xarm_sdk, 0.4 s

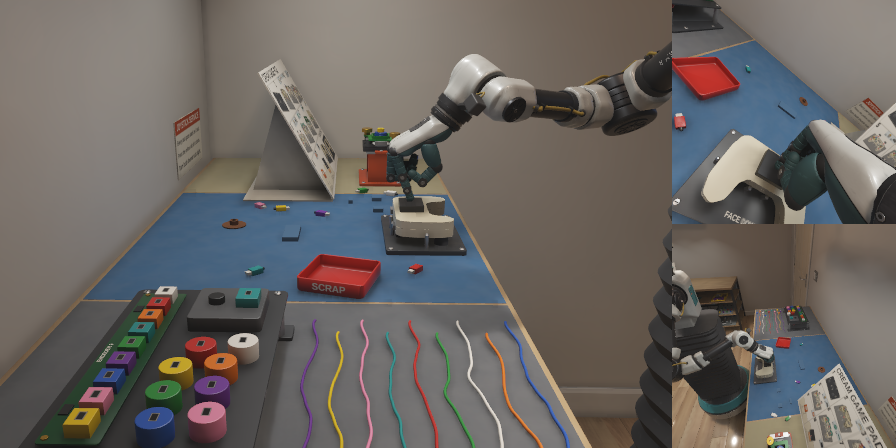R 433 -409 76, 2 0 -100, 98 -19 2, 0, tips 22 44 81, 18 45 124, 6 43 75, -10 40 66, -22 39 60. Base. Camera 723 631 372, -15 -94 -31, -99 15 0
arm.set_servo_cartesian([432.6, -409.4, 75.8, 179.0, 0.0, 79.1])
arm.set_gripper_position(0)
arm.move_thumb(21.5, 44.2, 80.6)
arm.move_index(17.8, 45.1, 123.6)
arm.move_middle(6.0, 43.5, 74.5)
arm.move_ring(-9.8, 40.1, 66.3)
arm.move_little(-22.3, 38.7, 59.6)
base.move(0.0, 0.0, 0.0)

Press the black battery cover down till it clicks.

arm.set_servo_cartesian([429.5, -409.2, 59.6, 180.1, -0.1, 78.6])
arm.move_thumb(22.2, 43.8, 80.0)
arm.move_index(17.1, 48.7, 124.7)
arm.move_middle(6.0, 43.5, 74.4)
arm.move_ring(-9.7, 39.8, 66.7)
arm.move_little(-22.2, 38.8, 59.7)
